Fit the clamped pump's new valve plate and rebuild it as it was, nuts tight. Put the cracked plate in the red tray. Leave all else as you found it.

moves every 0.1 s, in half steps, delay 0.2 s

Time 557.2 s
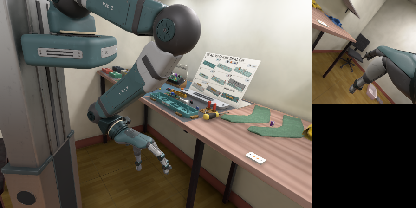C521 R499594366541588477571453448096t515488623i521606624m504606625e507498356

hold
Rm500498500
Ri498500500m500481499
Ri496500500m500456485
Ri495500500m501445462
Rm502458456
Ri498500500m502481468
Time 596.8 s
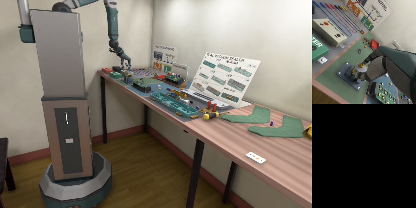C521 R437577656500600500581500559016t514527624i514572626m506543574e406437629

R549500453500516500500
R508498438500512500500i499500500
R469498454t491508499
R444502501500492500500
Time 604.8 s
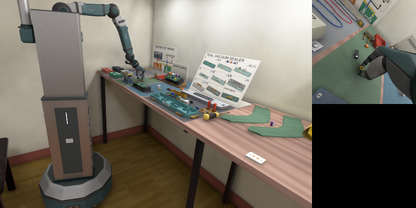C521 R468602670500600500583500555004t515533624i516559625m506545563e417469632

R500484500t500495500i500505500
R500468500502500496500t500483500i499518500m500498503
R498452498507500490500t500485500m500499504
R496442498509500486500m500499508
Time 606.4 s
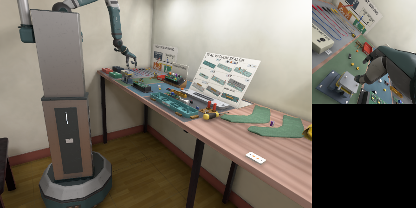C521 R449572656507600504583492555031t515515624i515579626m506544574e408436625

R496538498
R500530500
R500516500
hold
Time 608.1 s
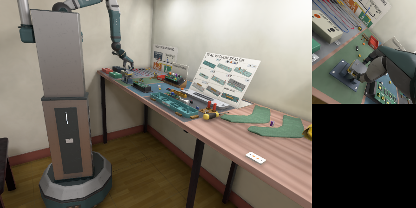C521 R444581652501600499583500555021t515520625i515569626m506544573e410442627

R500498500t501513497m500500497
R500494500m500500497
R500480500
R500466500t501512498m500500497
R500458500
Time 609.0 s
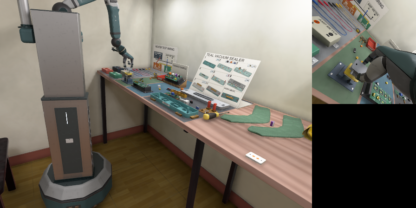C521 R444573653501600499583499555020t515521624i515568626m507544566e407434625

R503500580517488477500
R499502590519486477500
R495510588519486479500
R496530572511488489500
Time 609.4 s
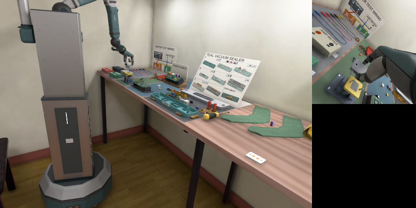C521 R445571665512599508578485560020t515521624i514568626m507544563e405436630

R497554550500492502500
R501578526487496513500
R501592512481498521500
R502586504481498521500
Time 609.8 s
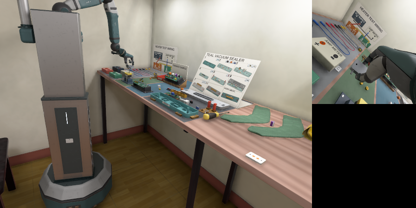C521 R445577680519597516572475565020t515521624i514568626m507544563e404446638

R502570502483498517500
R500550502487498513500
R500536500494500508500
R500526500496500504500
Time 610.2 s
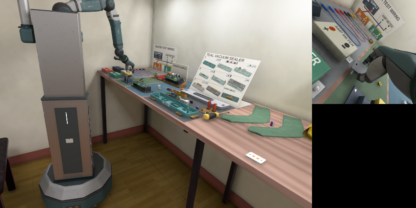C521 R445594681505600503573494568020t515521624i514568626m507544563e407458641

R500522500
R500514500
hold
hold
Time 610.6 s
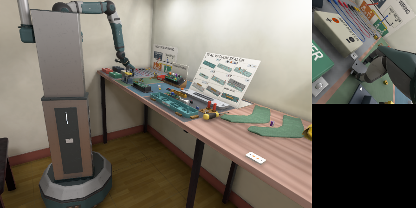C521 R445602681501600499573500569020t515521624i514568626m507544563e408464642

Rt500512497i502488497m500501499
R500500500t500509498i502491498
Rt500503500i501497500m499500500
Rt500499500i499501500m500499501
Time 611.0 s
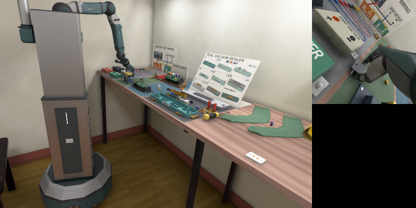C521 R445602681501600499573500569021t515521624i515568626m507545563e408465642

Rt500497500i499503500
R500496500t501495500i500505500
R500482500t501489500i501514499m500499505
R500466500504500496500t500493500i500511500m500500506
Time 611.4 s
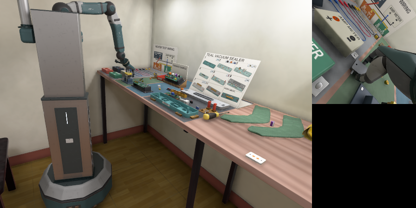C521 R445602681501600499573500569024t515518624i514571626m507544563e408465642

R498452498508502492500t500497500i500506500m500501507
R496440498513502489500m500500506
R496422496517500481500
R496408496521500477500m500500503
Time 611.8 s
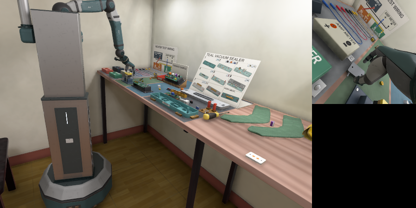C521 R445594681505600503573494568037t515511624i515582626m507544570e407459641

R497410486519504479500
R499426474515506487500
R501454448502508500500
R502480426489512513500
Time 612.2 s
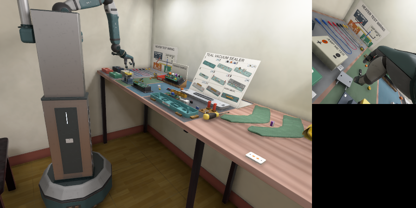C521 R445576679519597517572475565036t515512625i515582626m507544574e404447638

R503496410481514521500
R499504406479516525500
R497518420483514523500
R497530440487510517500
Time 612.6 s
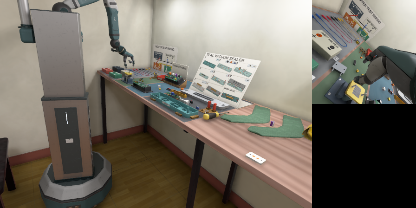C521 R445572663511599508579487560036t515512625i515581626m507544574e405438631

R500542466491506510500
R503546486
R500544496
R500532500
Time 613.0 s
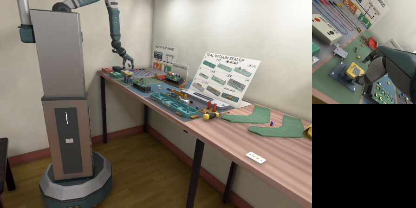C521 R444579653501600499583500555036t515512625i515581626m507544574e408438626

R500518500500500500500
hold
hold
hold
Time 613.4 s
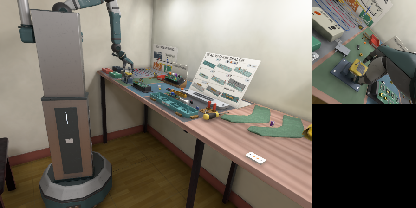C521 R444585652501600499584500555036t515512625i515581626m507544574e411445627

Rt500505500i501495500
hold
Ri500495500
Rt500504500i500494500
Rt500504500i500494500
Rt500504500i500493500
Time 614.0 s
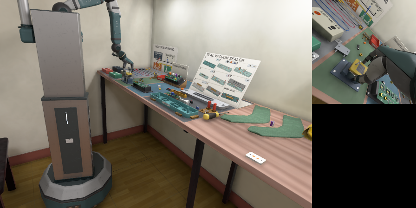C521 R444585652501600499584500555029t515516625i515576626m507544574e411445627

Rt500502499i500497499
Rt500506499i501493498m500500499
Rt500510498i501490497m500500497
Rt500511498i501490498
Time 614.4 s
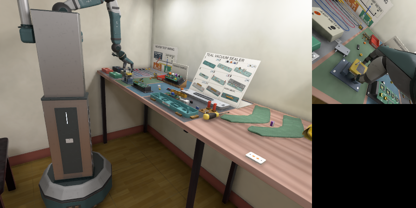C521 R444585652501600499584500555026t516517625i515573626m507544574e411445627

R500498500t501512498m500500497
R500496500m500500497
R500486500i501490498m500500497
R500474500m500500497
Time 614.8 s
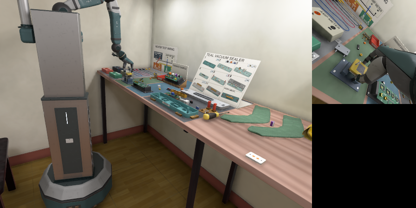C521 R444584652501600499584500555025t515518624i515572625m507544571e411444627

R498462500
R498456500t500510499m500500497
R502458508500498498500
R503468520504496494500m500500497
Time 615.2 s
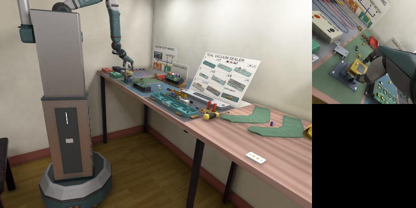C521 R444580652501600499584500555025t515518624i515572625m507544567e409440626

R504482540509494488500
R502492564513490483500
R503500582517486477500m500501498
R501502592519484475500
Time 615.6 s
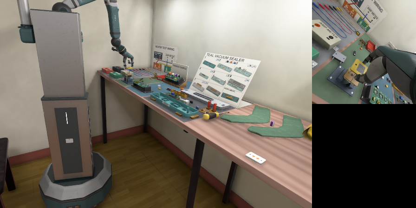C521 R445573658506600504581493558025t515518624i515572625m507544564e406436628

R497514584517486481500
R496532568508490492500
R497556546496492506500
R501574524485496517500
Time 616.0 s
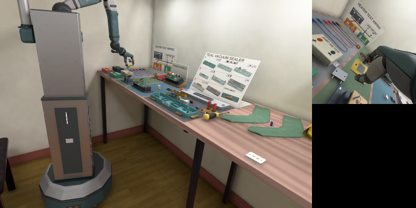C521 R445574676520597516573474564026t515518624i515572625m507545562e404445637

R501578510481498521500
R502570504481498519500
R500556502485498515500
R500540502489500511500
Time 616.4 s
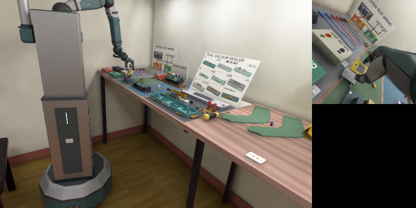C521 R445588681510599508573487567026t515518624i515572625m507545562e406453640

R500528502494500508500
R502524500
R500520500
hold
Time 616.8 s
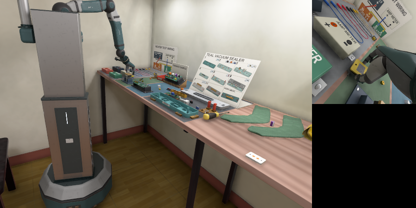C521 R445597681501600500573500568026t515518624i515572625m507545562e407460642

R500502500
hold
hold
Rt501506499i501495499
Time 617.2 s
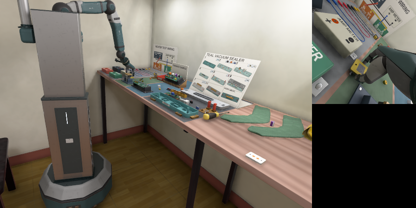C521 R445600681501600499573500568026t515518624i515572625m507545562e407463642

Rt499500500i500499500
R500498500t500498500i500502500
R500496500t500496500i500504500
R500482500t500493500i500508500m500499503
R500466500502500496500t500495500i500507500m500498507
R498452498508500492500t500498500m500498507
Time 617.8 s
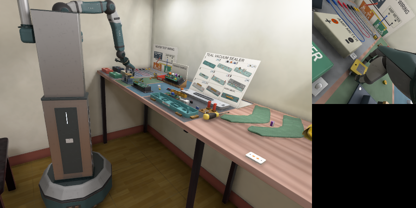C521 R445599681501600499573500568030t515515624i515575625m507545562e407462642

R496442498513502487500m500499507
R496426496519502481500m500501505
R496416494521502477500m500501504
R497420484519502479500
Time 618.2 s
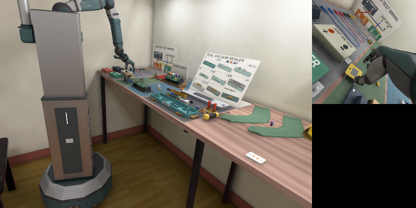C521 R445586681510599508573487567035t515512624i515581625m507543572e405452640

R500434472513504487500
R501458446500510500500
R502482422487514515500
R501498408481516523500
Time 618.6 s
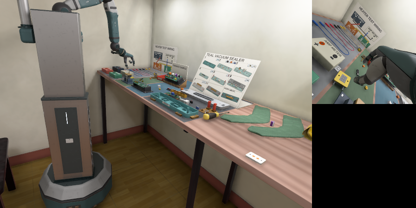C521 R445573677520596517572474564036t515512624i515581625m507544574e404444637

R499508408481514525500
R496522424483512521500
R497536444487508517500
R500548470
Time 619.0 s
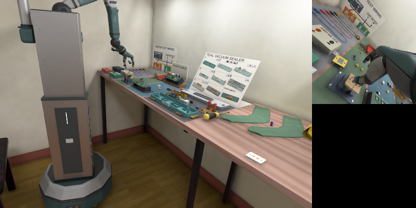C521 R444573658506600504581493558036t515512624i515581625m507544574e406436628

R503550488498502504500
R500544496
R500532498
R500518500
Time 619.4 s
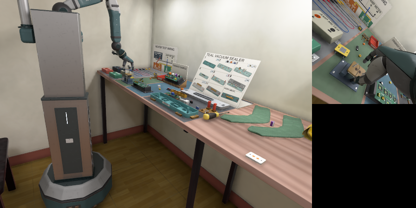C521 R444582653500600499583500555036t515512624i515581625m507544574e410441627

hold
R500500500
hold
Rt500505500i500495500
hold
Rt500505500i500495500
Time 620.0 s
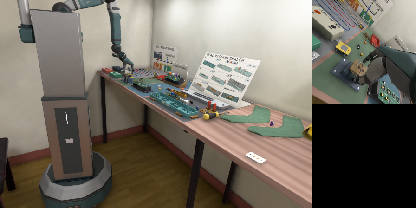C521 R444586652500600499583500555036t515512624i515581625m507544574e412446628

Rt500504500i500495500
Rt500504500i500495500
Rt500504500i500495500
Rt500504500i500496500
